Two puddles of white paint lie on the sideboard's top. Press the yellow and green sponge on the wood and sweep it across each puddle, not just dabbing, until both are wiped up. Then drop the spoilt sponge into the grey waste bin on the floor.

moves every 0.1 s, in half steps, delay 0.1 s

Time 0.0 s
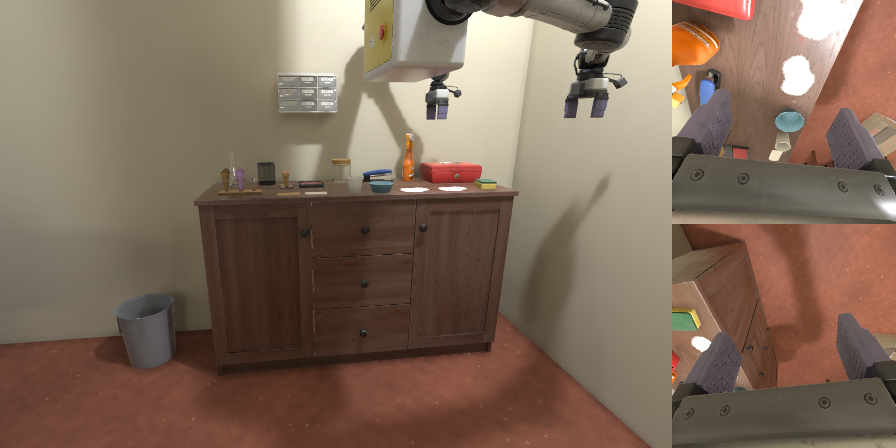C516 R701497544499600500517500402094e658445475 L605497631500600500518500402094e542402652

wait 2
L502504504500494500500
L504510512500488498500e490522506
L508516518498480496500e486536508
L510524524498472496500e480548512
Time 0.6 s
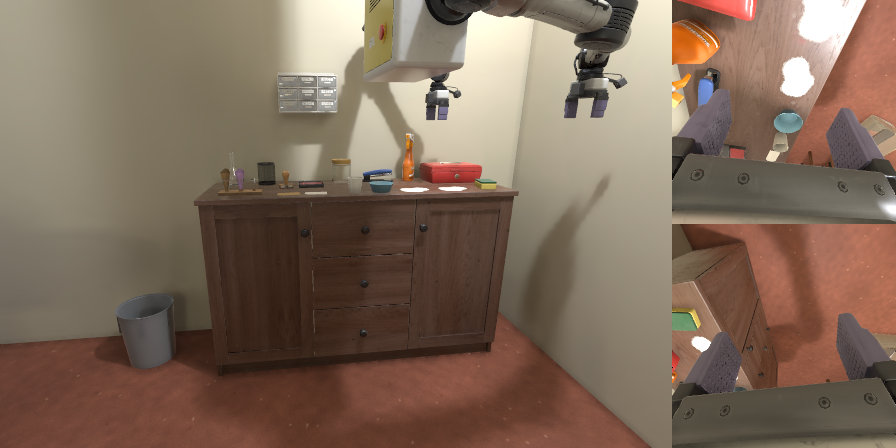C516 R701497544499600500517500402094e658445475 L605498632500600500522500402094e542404652

L514532528498464496500e484560512
L520542528496458494500e486574512
L524552526494454496500e486586512
L528558522494452498500e494596510
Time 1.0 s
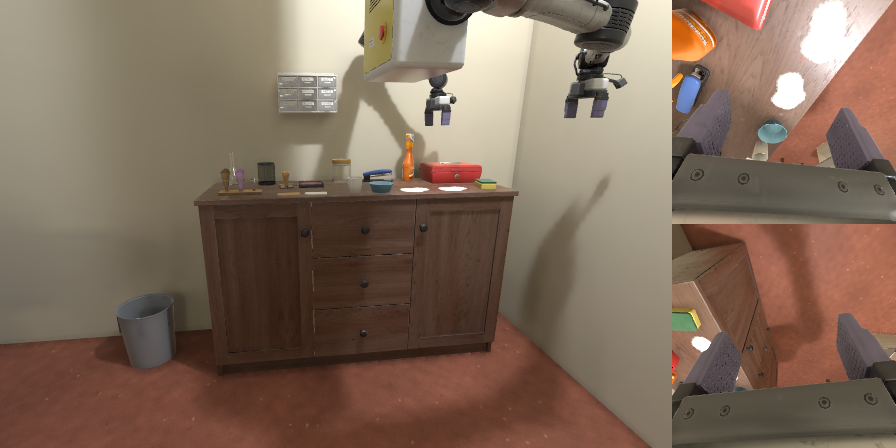C516 R701497544499600500517500402094e658446475 L608504637504600498545497411094e538416655

L536566514494450498500
L544574502492450500500
L552578492492450502500e536610494
L562576480494452504500e550606488
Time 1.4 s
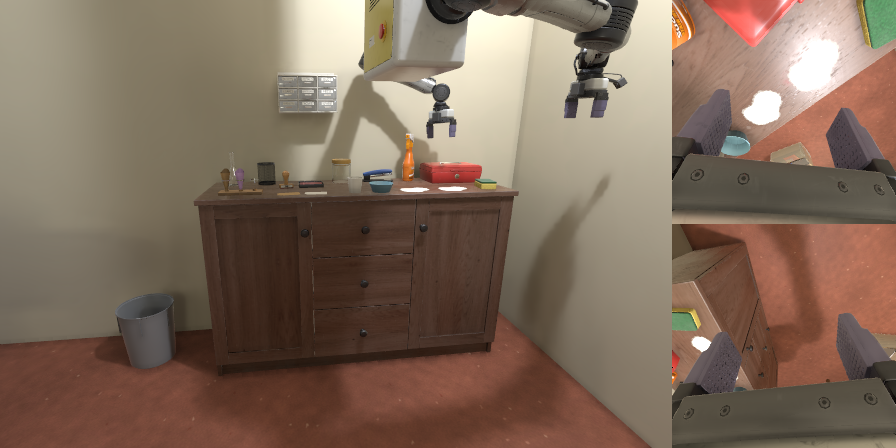C516 R701497544499600500517500402094e658445475 L615518641506600495574492433094e540438656

L572570468494454504500e564598482
L576566458496458506500e574590476
L582558450498464508500e584580470
L584546446502468506500e588566466
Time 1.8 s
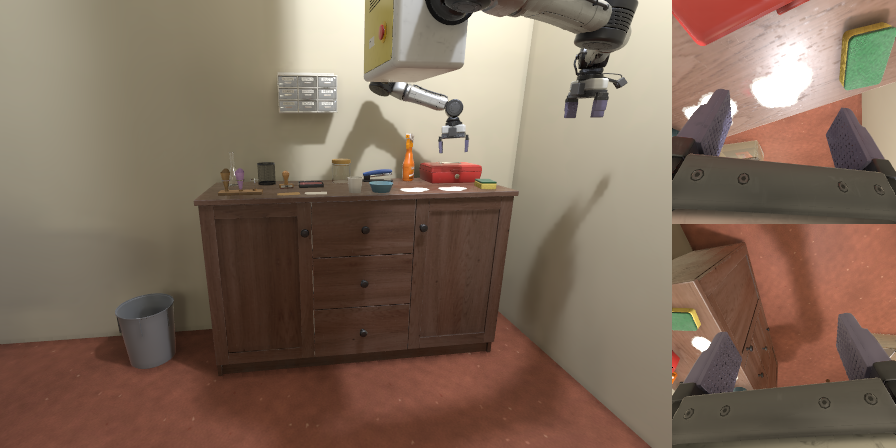C516 R701497544499600500517500402094e658445475 L630533634505600492592493462094e552459652

L584534444504472506500e588552464
L578526446504474504500e586542462
L574518448506478504500e582530462
L564510454508482502500e570518466
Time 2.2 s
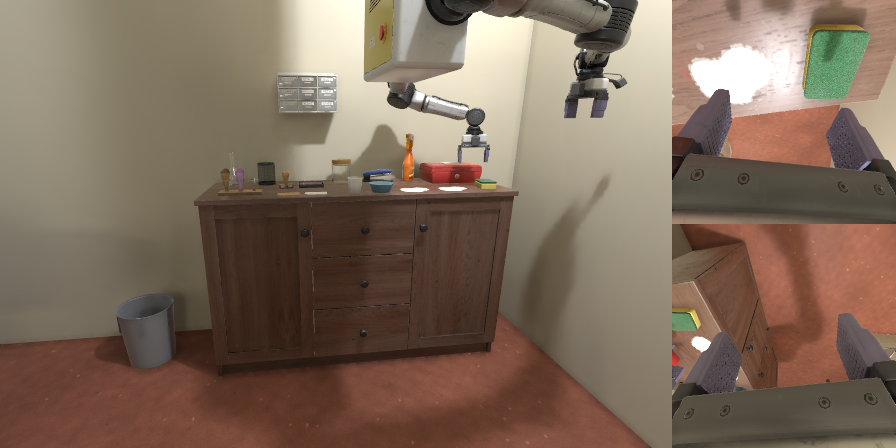C516 R701497544499600500517500402094e658445475 L647541623501600494598498482094e571471645

L554502460506486502500e558512470
L540500470506490500500e544510476
L528500480504494500500e532504484
L516500488502496500500
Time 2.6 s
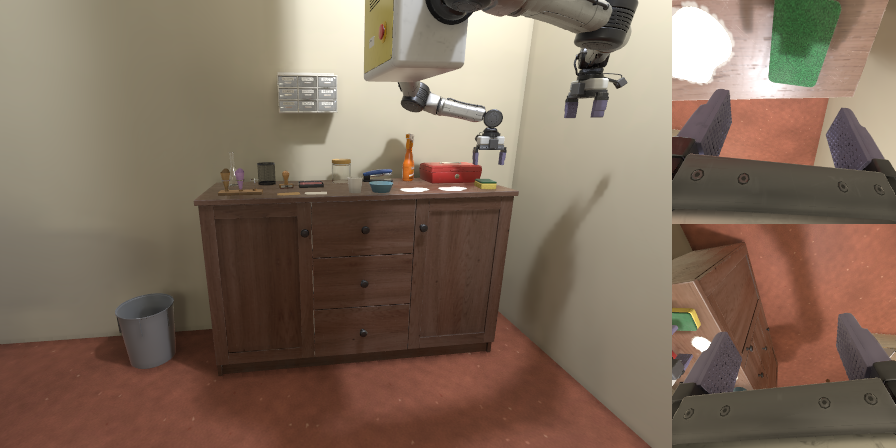C516 R701497544499600500517500402094e658445475 L659543614500600499600500493094e584474638

hold
hold
hold
hold
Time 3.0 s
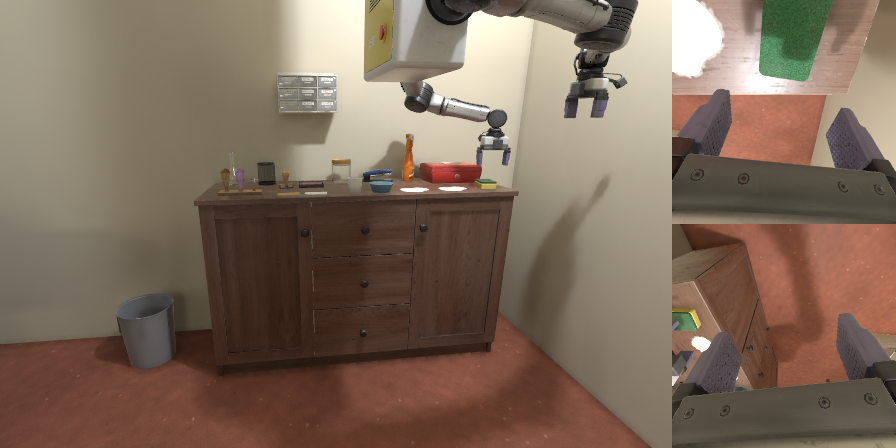C516 R701497544499600500517500402094e658445475 L661543613500600500600500495094e586474637

L502514514
L502528530500500500497
L502542542
L502550546500498500492
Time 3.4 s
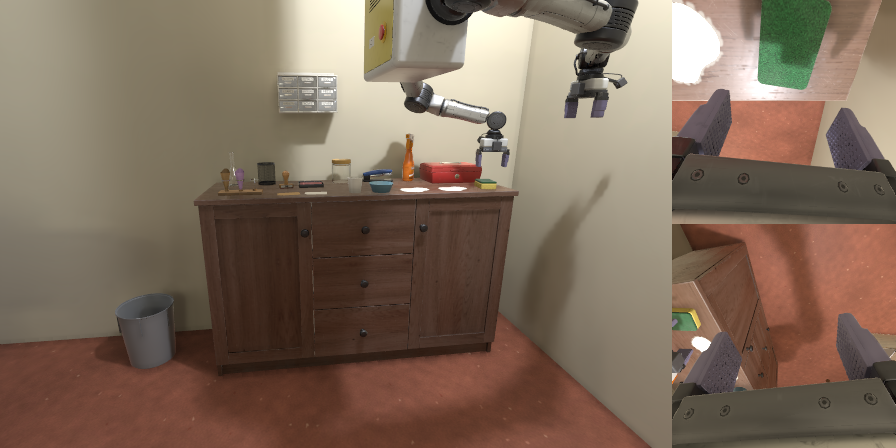C516 R701497544499600500517500402094e658445475 L661546616500600500600500495094e586475637

L502552536
L500548524502500500495
L500546514502500498500
L500546506500500498497
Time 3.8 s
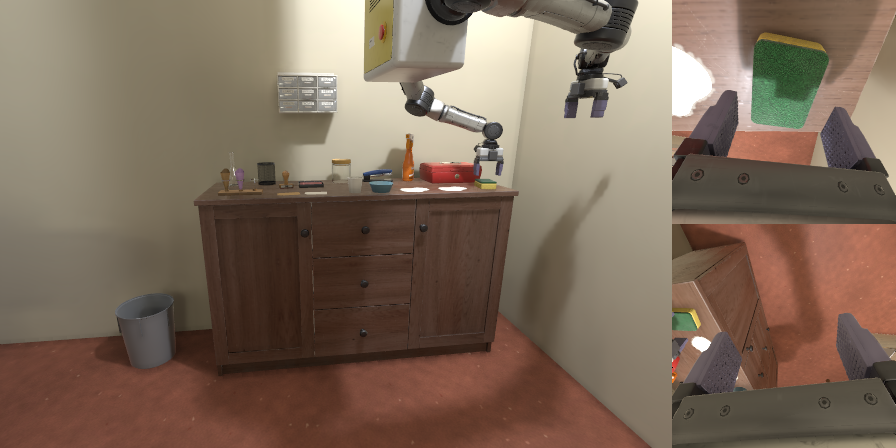C516 R701497544499600500517500402094e658445475 L662556623500600500600500496081e587478634

L500540502
L500530500
L500516502
hold
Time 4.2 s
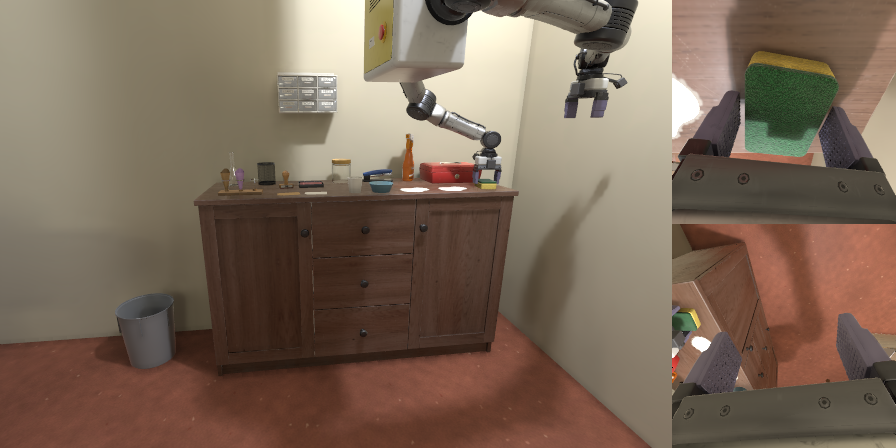C516 R701497544499600500517500402094e658445475 L662564624500600500600500496078e588482630

L500500500
L500498498500500500466
L500500498
hold
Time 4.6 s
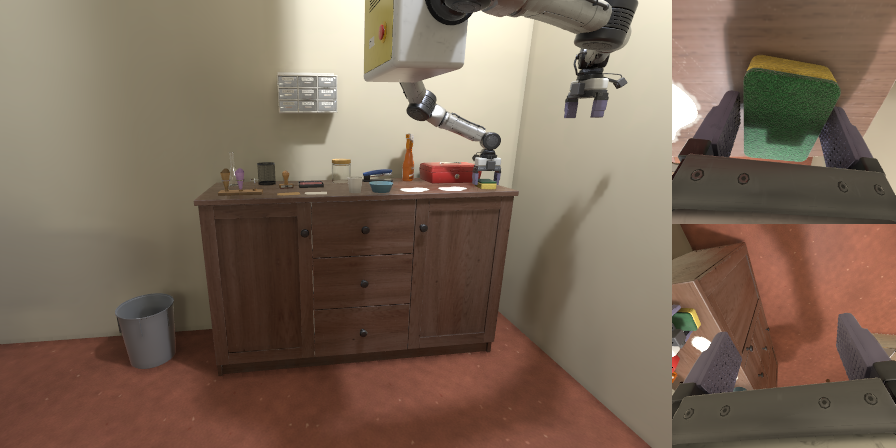C516 R701497544499600500517500402094e658445475 L662565624500600500600500496078e588482630

hold
hold
hold
hold
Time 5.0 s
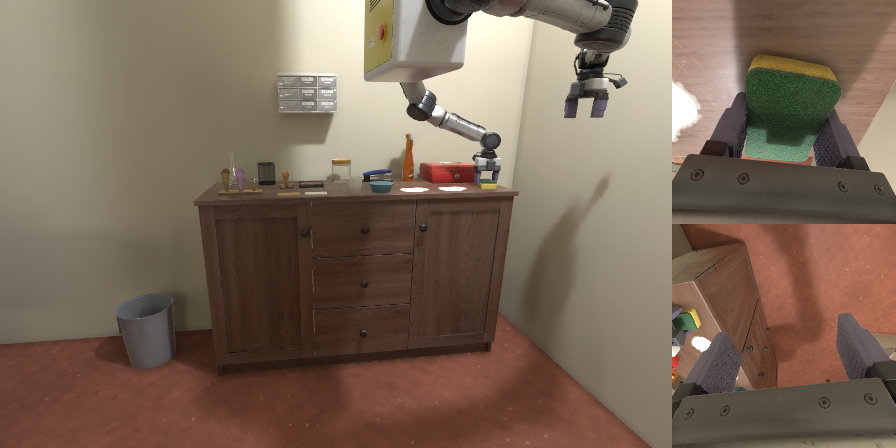C516 R701497544499600500517500402094e658445475 L662565624500600500600500496057e588482630

hold
L500502500
hold
L500502500500500500497
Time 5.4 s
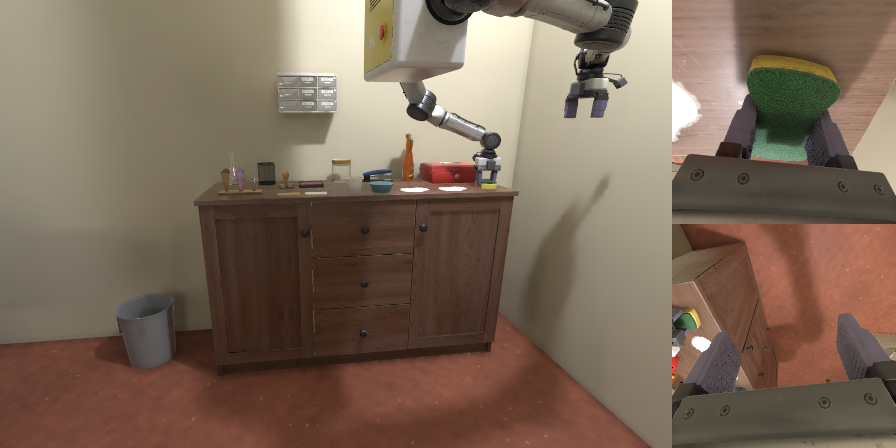C516 R701497544499600500517500402094e658445475 L662565624500600500600500496046e588482630

hold
hold
hold
hold
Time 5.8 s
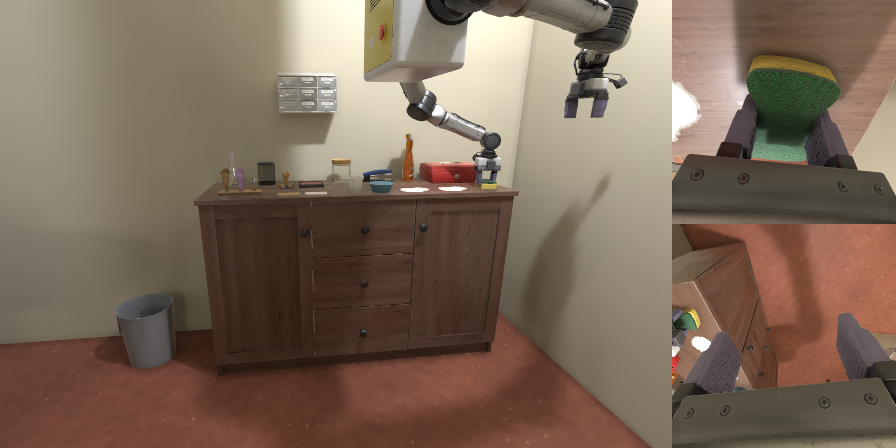C516 R701497544499600500517500402094e658445475 L662565624500600500600500496046e588482630

hold
L490478498
L474460494500496500500e474474534
L442466490500488500500
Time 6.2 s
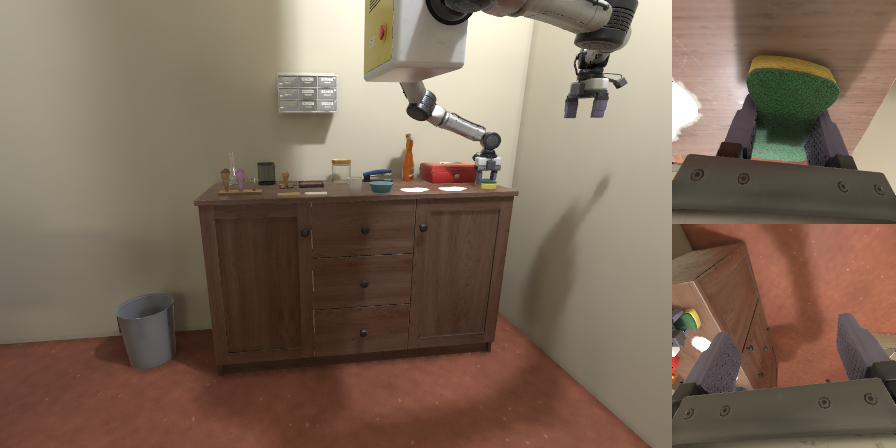C516 R701497544499600500517500402094e658445475 L661563624500600500600500495046e587482631

L412486484500482500500
L400498478500480502500
L410504480500480500500
L442516486500486500500
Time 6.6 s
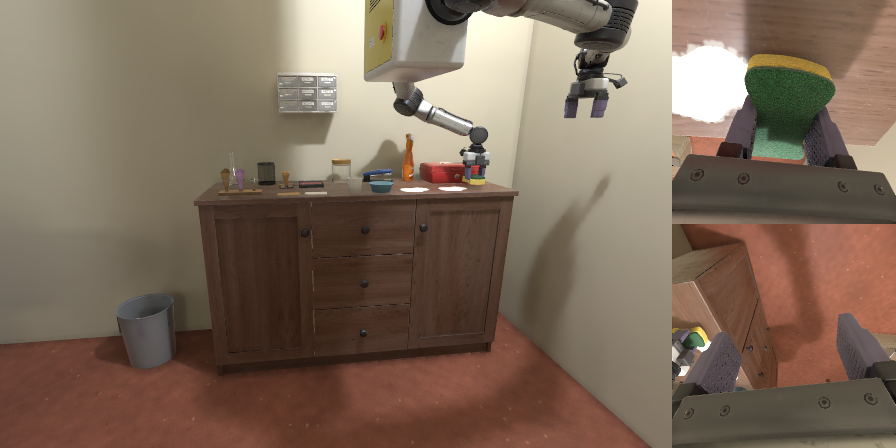C516 R701497544499600500517500402094e658445475 L645559621500600501600500506046e574477640

L466528492498492500500
L486536496
L494536500
L492524500
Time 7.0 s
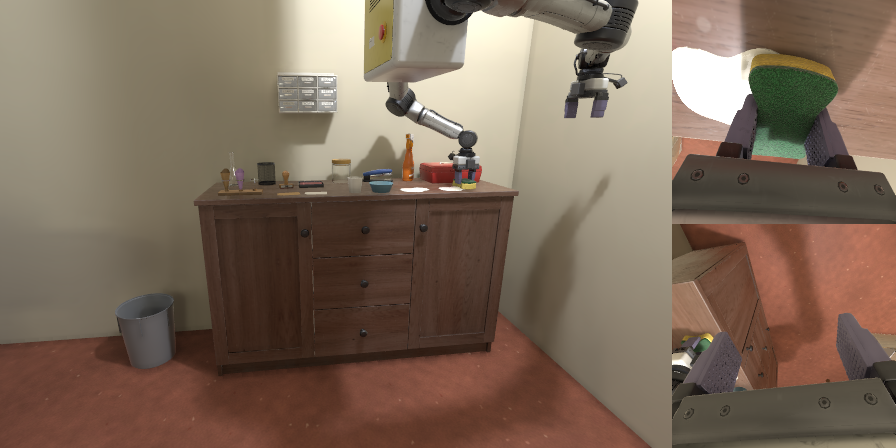C516 R701497544499600500517500402094e658445475 L636564619501600500599500514046e568478641

L484512498
L478510496
L476508496
L474508496
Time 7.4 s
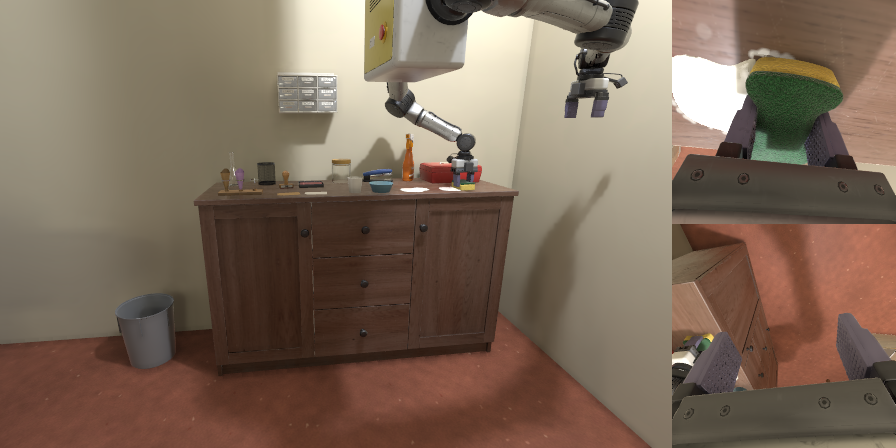C516 R701497544500600500517500402094e658445475 L635566619501600500599499514046e567479641

L472508496
L472508496
L472508496
L474508496
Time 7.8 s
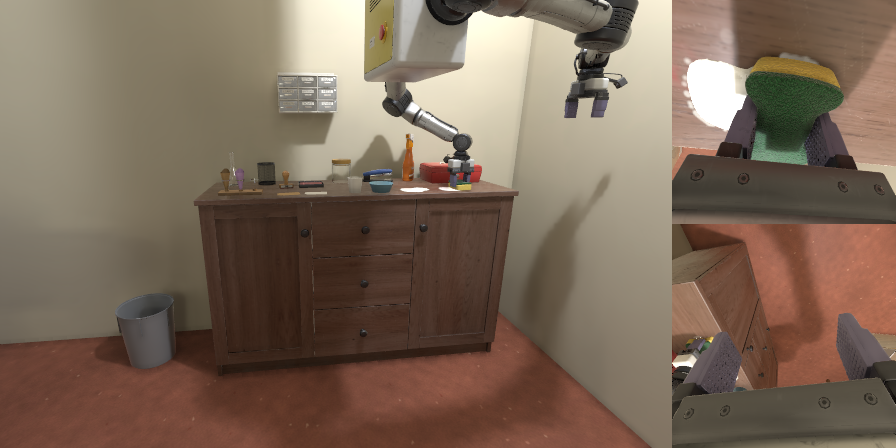C516 R701497544499600500517500402094e658445475 L631566618501600500599499514046e564478642

L474506496e494492506
L472506496
L472506496
L472508496
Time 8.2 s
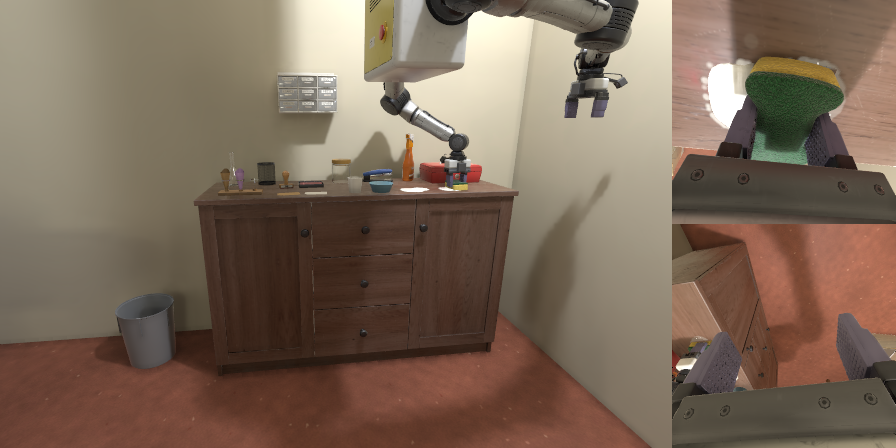C516 R701497544499600500517500402094e658445475 L627566618501600500599499514046e562476644

L474508496
L474506496
L474506496
L474508496
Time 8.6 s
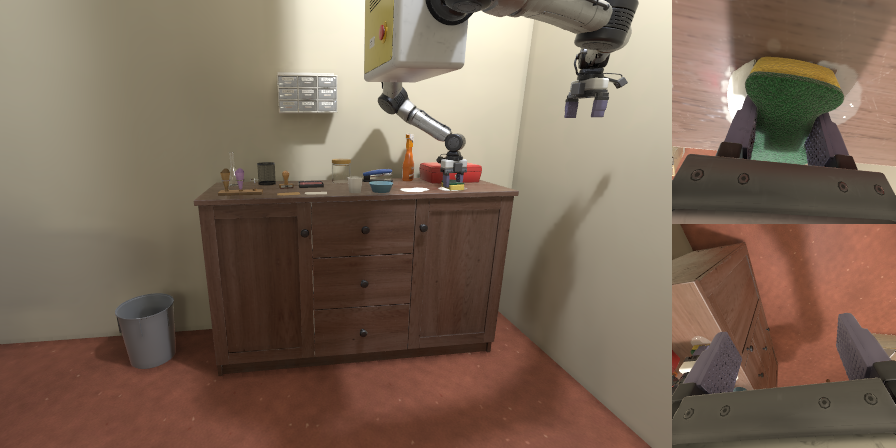C516 R701497544499600500517500402094e658445475 L623566617501600500599499514046e560475645

L474508496
L472506496
L472504496
L476496496
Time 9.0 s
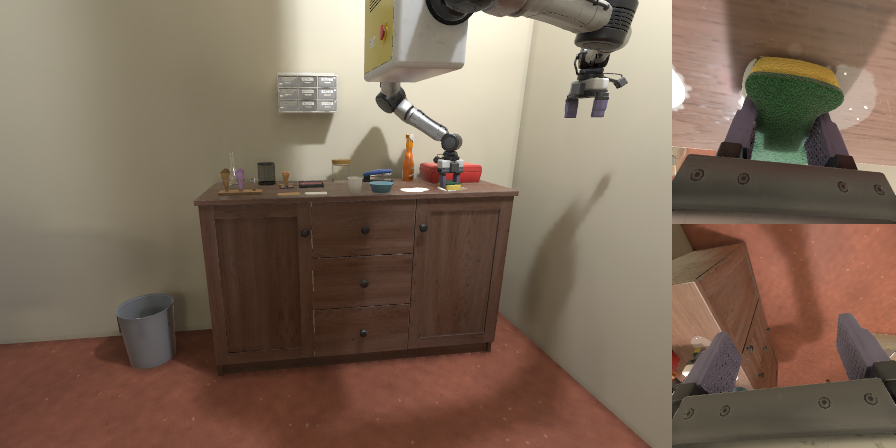C516 R701497544499600500517500402094e658445475 L619566617501600500599499514046e557474646

L476484496
L460472494
L442466492
L416478490
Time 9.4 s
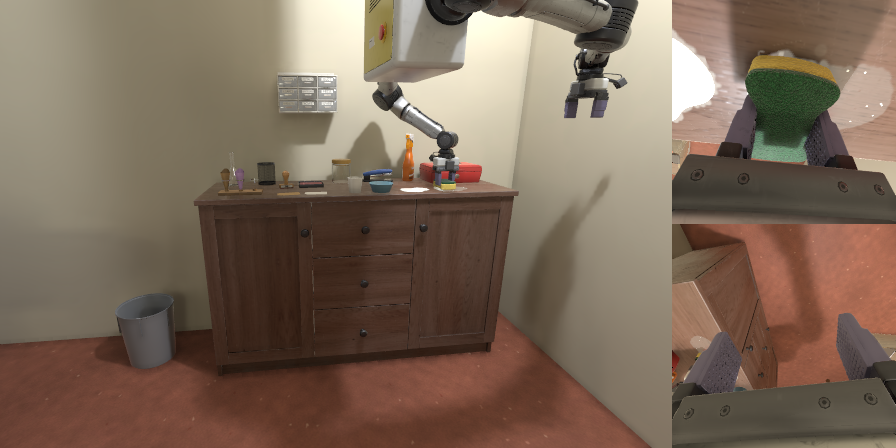C516 R701497544499600500517500402094e658445475 L613563616501600500599499514046e554470648

L396492486
L386500484
L390500486
L400502488
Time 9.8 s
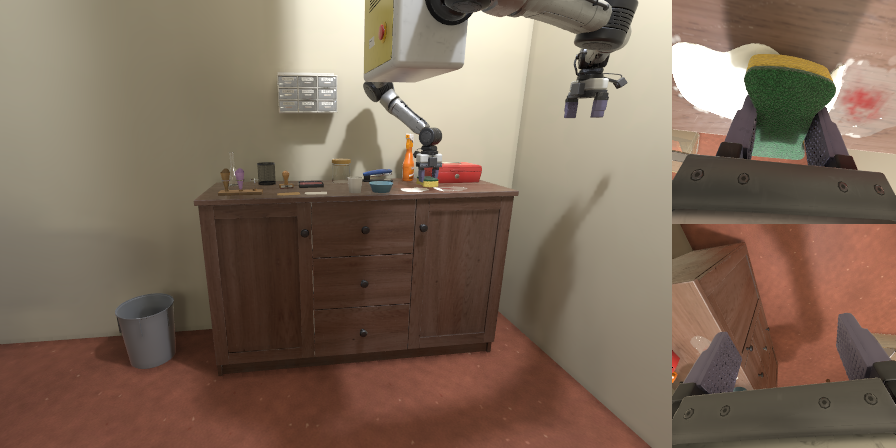C516 R701497544499600500517500402094e658445475 L593560613500600500599500514046e544461651

L414506488
L442522490
L472538496
L496536498
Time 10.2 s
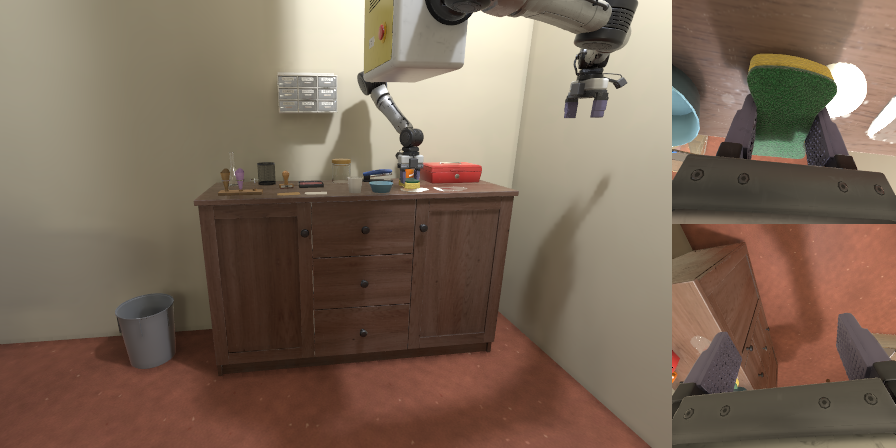C516 R701497544499600500517500402094e658445475 L575562611501600500599499514046e538456652

L508522500e512518496
L516512502
L522508502
L524506502
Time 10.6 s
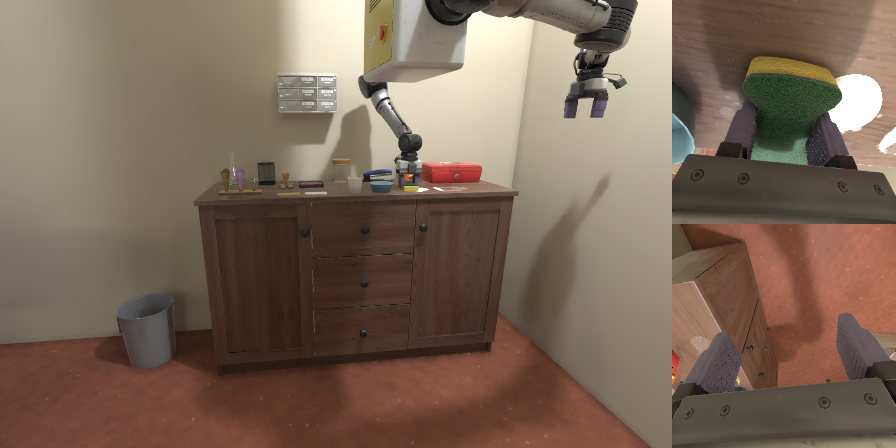C516 R701497544499600500517500402094e658446475 L575566611500600500599500514046e539459652

L526506504
L528506504
L528504504
L530504502
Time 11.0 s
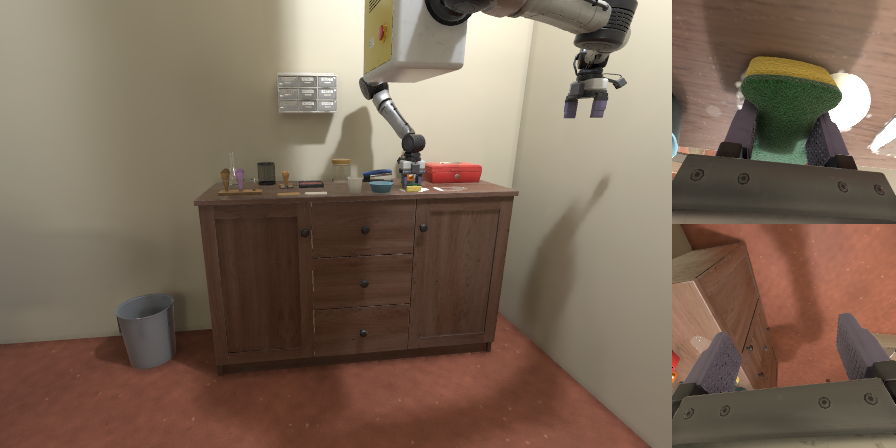C516 R701497544499600500517500402094e658446475 L579566611499600500599501514046e540460651

L528504502
L528504502
L528504504
L528504504
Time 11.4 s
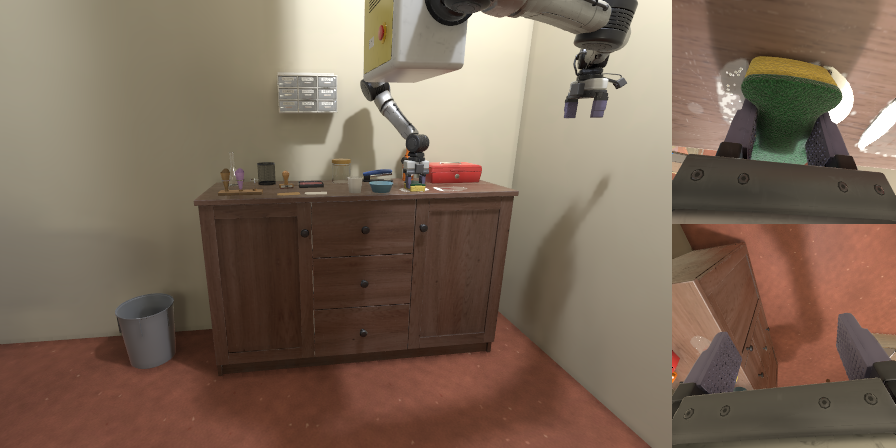C516 R701497544499600500517500402094e658446475 L583566612499600500599501514046e541462651

L526504502
L526504502
L526504502
L528504502
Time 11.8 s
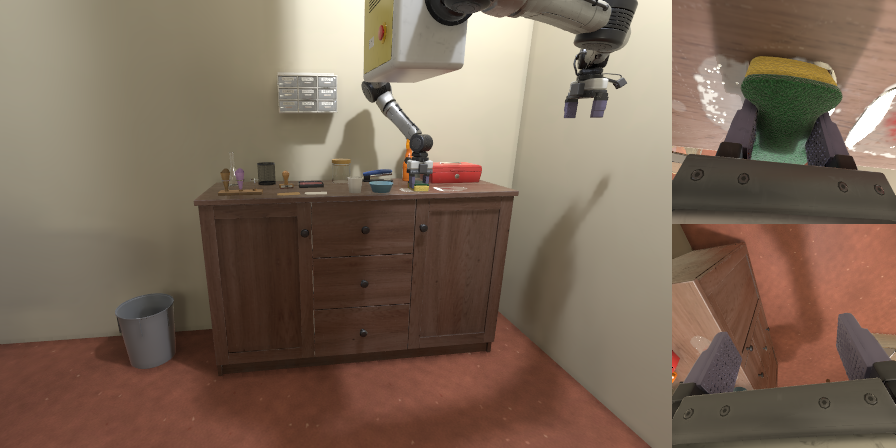C516 R701497544499600500517500402094e658446475 L587566612499600500599501514046e543463651

L528504502
L528504504
L528504504
L526502502
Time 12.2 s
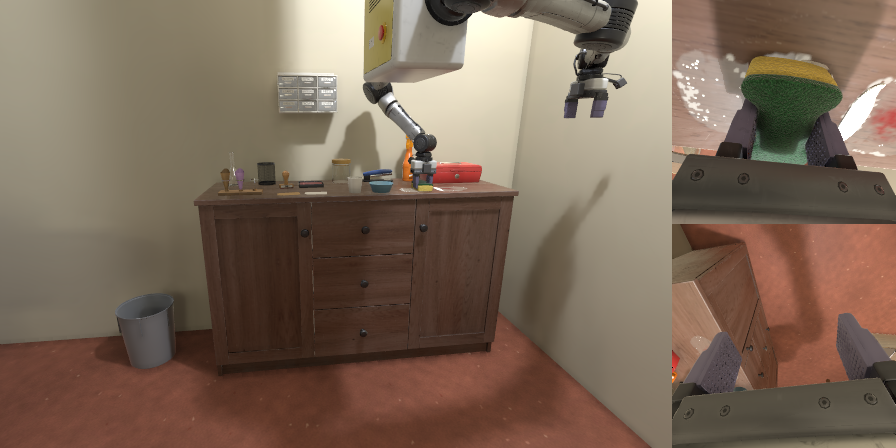C516 R701497544499600500517500402094e658446475 L591566613499600500599501514046e544464650

L526496502
L530478502
L536466504
L546478506
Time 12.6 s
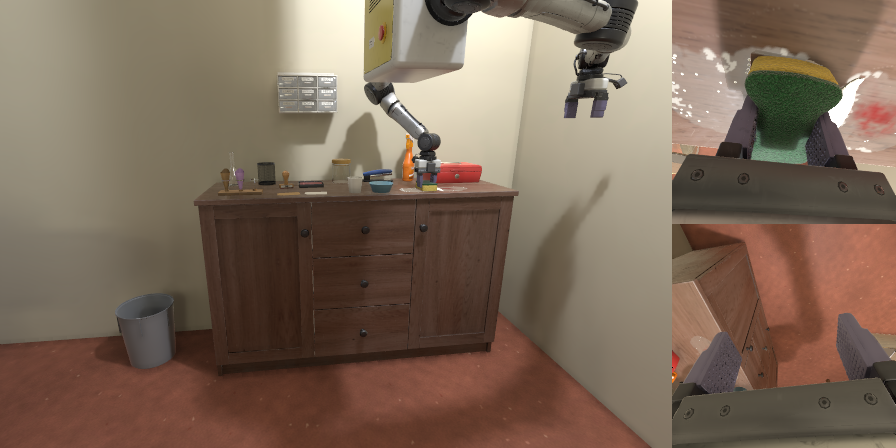C516 R701497544499600500517500402094e658446475 L595565613500600500599500514046e546465650

L556504508
L542526504
L518532502
L500522502
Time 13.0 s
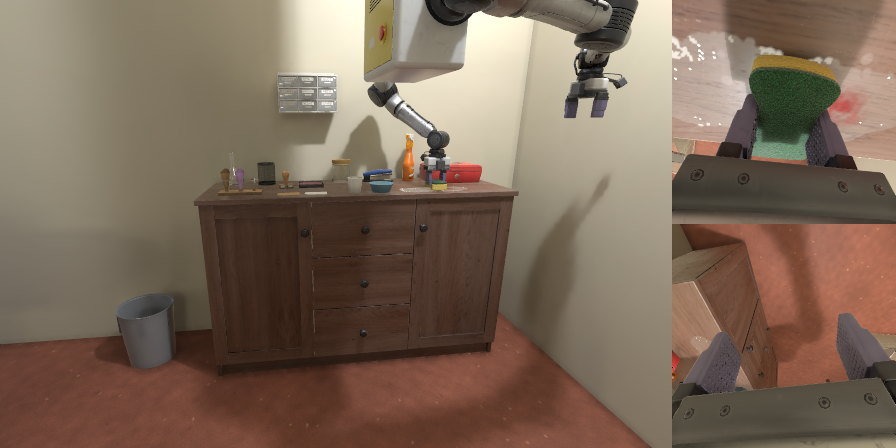C516 R701497544499600500517500402094e658446475 L605564615500600500599500514046e550468649

hold
L498508500
hold
hold
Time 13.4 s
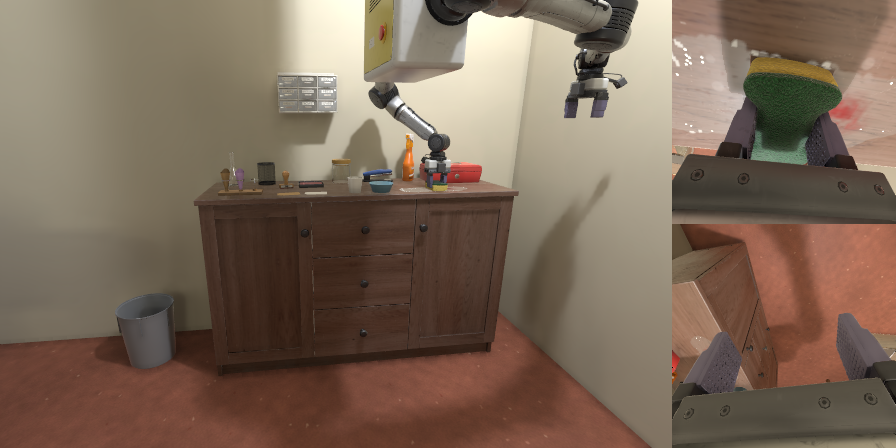C516 R701497544499600500517500402094e658446475 L606566615500600500599500514046e550469648

hold
hold
L506508516
L516508532
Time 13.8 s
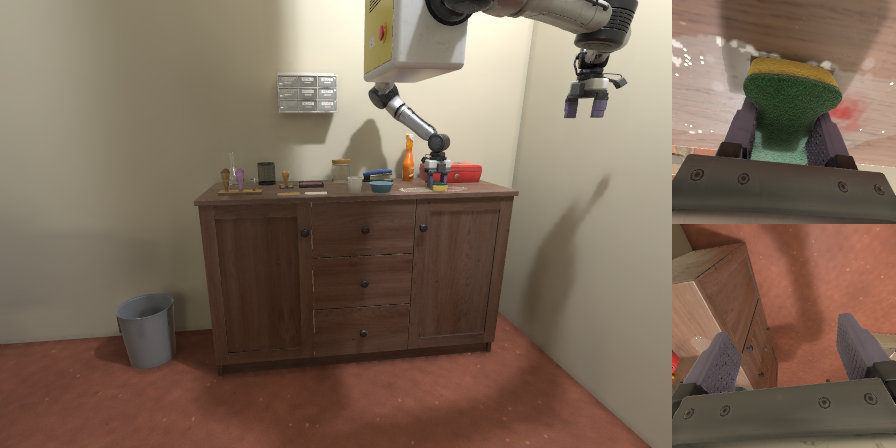C516 R701497544499600500517500402094e658446475 L606566615500600500599500514046e550469648

L530506538
L540506534
L548506522e530512492
L552506514
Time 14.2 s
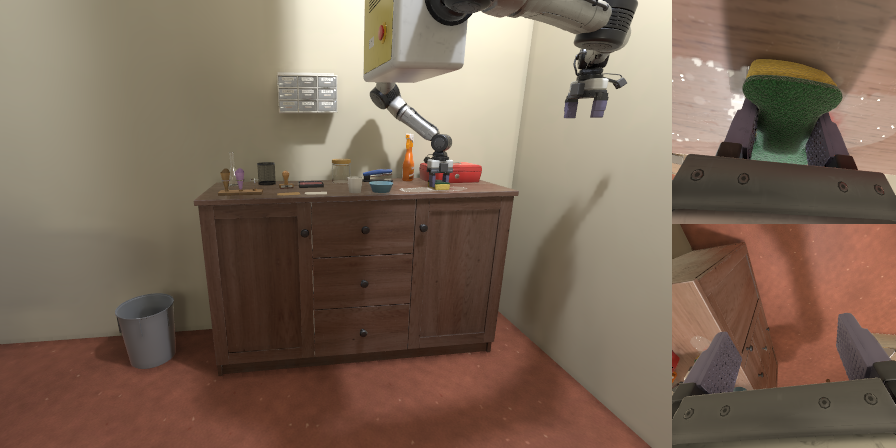C516 R701497544499600500517500402094e658446475 L610567620500600499599500514046e552470648

L558504510
L558504508
L556504506
L556506506
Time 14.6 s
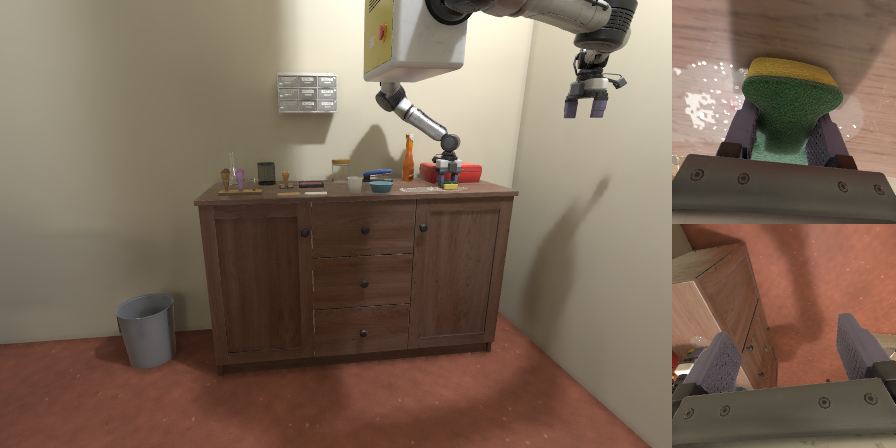C516 R701497544499600500517500402094e658445475 L621567623499600500599501514046e559473646

L558504506
L556504502
L550506490
L542506476
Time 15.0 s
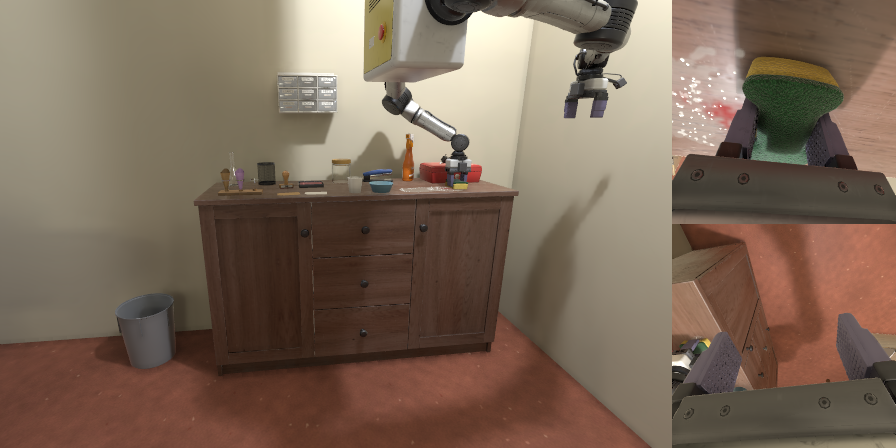C516 R701497544499600500517500402094e658445475 L631566624499600500599501514046e566476643

L528506460
L514506452
L492506452
L476508458
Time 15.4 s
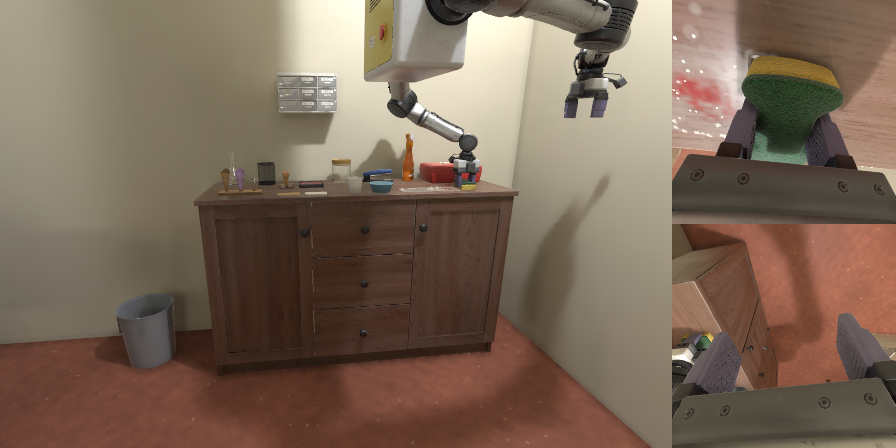C516 R701497544499600500517500402094e658445475 L637566619500600500599500514046e570479640

L462508470
L454508482e480490512
L450508488500500502500
L448506492
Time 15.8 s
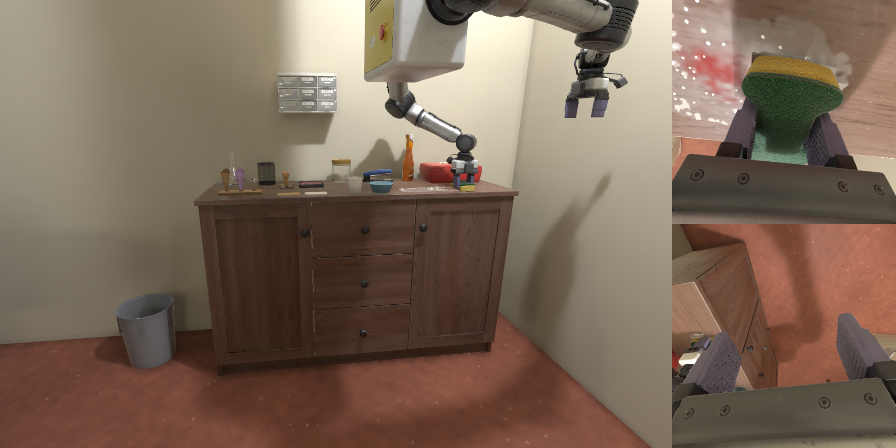C516 R701497544499600500517500402094e658445475 L632566613501600500599499514046e567479641

L448508492
L448508492
L448508492
L446508492
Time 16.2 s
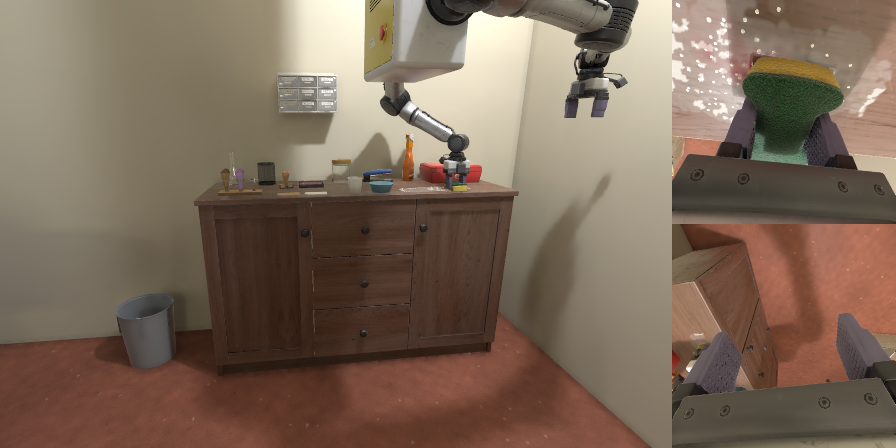C516 R701497544499600500517500402094e658445475 L624566611501600500599499513046e562477644

L446508494
L448508492
L448508492
L448506492
